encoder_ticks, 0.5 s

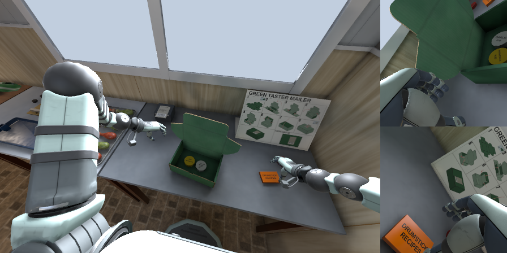R joints 135 63 8 119 11 19 -68, 458 -329 91, 4 0 -100, 98 21 4, 79, tips 13 -7 104, 17 85 105, 3 85 106, -11 85 102. L joints 126 13 -30 104 -61 -3 -62, 493 257 151, 9 -11 -99, -63 76 -14, 45, tips 13 -11 104, 18 -67 105, 3 -68 105, -11 -68 102. Torso joints 767. Base. Camera 131 15 697, 64 14 -76, 21 -98 0
3588,2770,2140,3400,2176,2264,1279,79,13,-7,104,17,85,105,3,85,106,-11,85,102,3484,2197,1702,3232,1353,2010,1346,45,13,-11,104,18,-67,105,3,-68,105,-11,-68,102,767,0,0,2048

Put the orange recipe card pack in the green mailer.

3461,2757,2174,3350,2087,2278,1252,72,13,1,106,17,82,106,3,84,106,-11,84,102,3483,2197,1703,3230,1354,2010,1347,45,13,-10,104,18,-67,105,3,-68,105,-11,-68,102,767,0,0,2048
